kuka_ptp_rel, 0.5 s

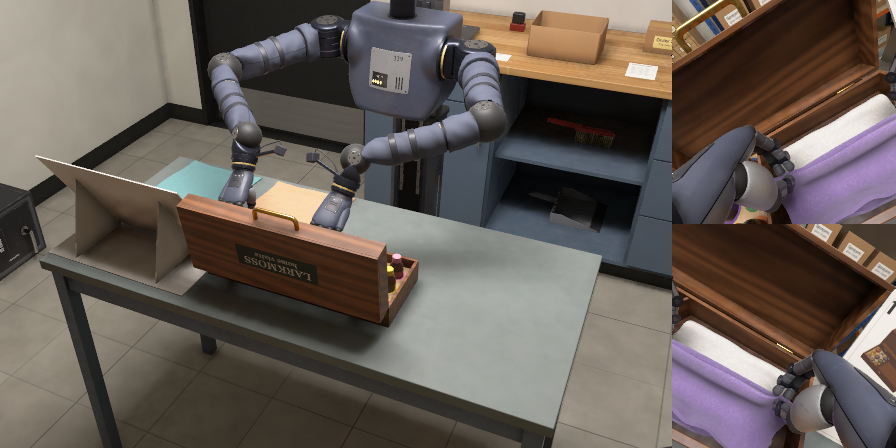R joints 83 34 -96 83 -120 50 -120, 663 -117 892, -2 17 -98, 100 8 -1, 2, tips 16 42 123, 24 58 125, 6 59 125, -10 43 56, -22 41 51. L joints 88 28 -103 87 54 -54 82, 650 77 892, 1 -18 -98, -100 -7 0, 3, tips 16 -41 122, 23 -59 125, 6 -59 124, -10 -43 56, -22 -42 51. Torso joints 673. Base. Camera 1839 814 1885, -72 -42 -56, -49 87 -1

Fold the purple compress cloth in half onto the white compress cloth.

R: PTP_REL {A1 -2.39, A2 -4.35, A3 -0.15, A4 -9.36, A5 1.84, A6 -3.83, A7 -4.60}
R: GRIP(0.0)
L: PTP_REL {A1 -2.96, A2 -3.04, A3 0.14, A4 -8.46, A5 0.72, A6 4.06, A7 -3.93}
L: GRIP(0.0)
